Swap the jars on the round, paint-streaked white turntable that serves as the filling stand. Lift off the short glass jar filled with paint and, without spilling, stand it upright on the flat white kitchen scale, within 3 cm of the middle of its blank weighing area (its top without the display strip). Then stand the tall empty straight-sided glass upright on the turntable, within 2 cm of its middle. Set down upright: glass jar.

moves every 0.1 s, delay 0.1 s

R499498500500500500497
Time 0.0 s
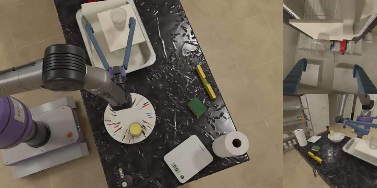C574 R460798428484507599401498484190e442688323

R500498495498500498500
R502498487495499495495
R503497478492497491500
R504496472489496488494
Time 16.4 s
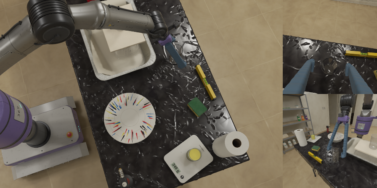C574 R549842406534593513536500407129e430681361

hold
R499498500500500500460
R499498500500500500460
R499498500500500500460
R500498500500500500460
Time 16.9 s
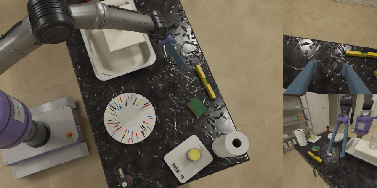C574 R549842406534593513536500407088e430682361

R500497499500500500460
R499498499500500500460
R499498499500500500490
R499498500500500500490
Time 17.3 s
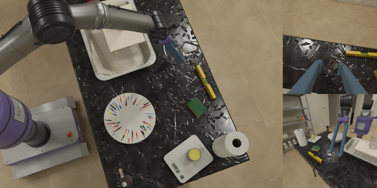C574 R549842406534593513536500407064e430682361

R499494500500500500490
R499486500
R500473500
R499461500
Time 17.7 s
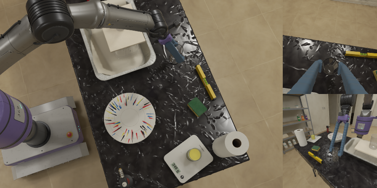C574 R549837406534593513536500407064e429679361

R499460500
R499469499
R499481499
hold
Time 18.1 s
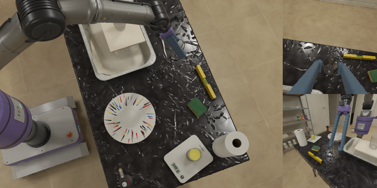C574 R549825406533593513536500407064e426673359

hold
R499497500
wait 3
R499497500
R499496500
hold
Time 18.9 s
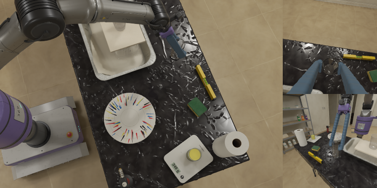C574 R549825406534593513536500407064e425673359

hold
hold
R498490498
R495483495
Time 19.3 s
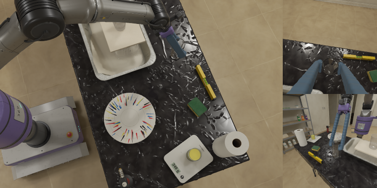C574 R549823406534593513536500407064e425672359

R487479485500501500500
R479481474500503500500
R473484464500503500500
R468488458499503502500
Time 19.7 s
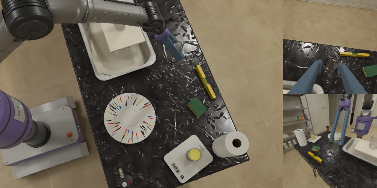C574 R541816396536592513533500406064e418660353

R467493456499504503500
R468496457499504502500
R468497457499504502500
R466497456499505502500
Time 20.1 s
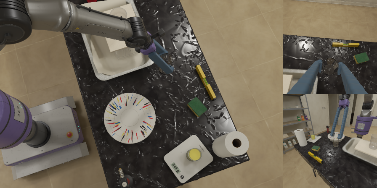C574 R527815377536592511528501404064e409648343

R467497456499505502500
R467497457499505502500
R467497457498505502500
R467498457498505502500
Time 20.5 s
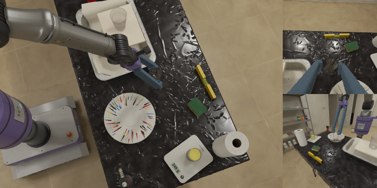C574 R513815357537593508521501402064e401640334

R467498457499506502500
R467497456499506502500
R467498456499506501500
R467499456499507501500
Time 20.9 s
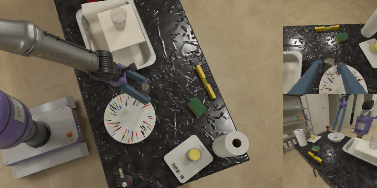C574 R500815338537593505513501401064e394633326

R467501456499507502500
R468502458499506502500
R473506465499506502500
R479509472499505501500
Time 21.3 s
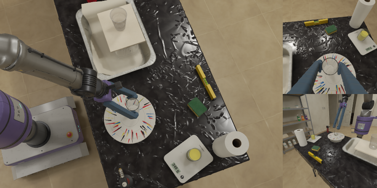C574 R486817321537593502503501400064e388629318

R489512484499503501500
R495514493
R498512498
R499508499
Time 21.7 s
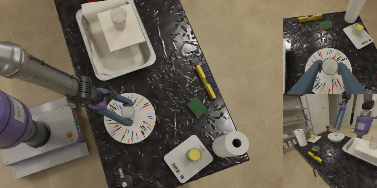C574 R484824317536593500500500400064e392632317

R499503499
R499500500
hold
hold
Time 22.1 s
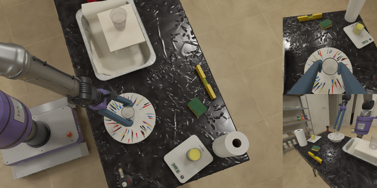C574 R484825316536593500500500400064e393632317

R499501500500500500536
hold
R500500500
hold
